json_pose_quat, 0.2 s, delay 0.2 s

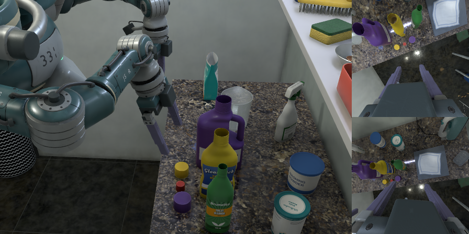R 367 53 474, 25 15 -96, -9 -98 -18, 80. L 267 293 455, 0 0 -100, -11 -99 0, 50. Camera 538 -599 1007, -19 79 -58, 97 24 0
{"right": {"position": [0.367, 0.053, 0.474], "rotation": [0.085, -0.987, 0.057, -0.123], "gripper": 0.080}, "left": {"position": [0.267, 0.293, 0.455], "rotation": [0.002, 0.998, -0.055, 0.002], "gripper": 0.050}}

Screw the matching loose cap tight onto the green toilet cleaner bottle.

{"right": {"position": [0.463, 0.059, 0.424], "rotation": [0.184, -0.901, 0.038, -0.392]}, "left": {"position": [0.300, 0.316, 0.341], "rotation": [0.002, 0.989, -0.145, 0.015]}}
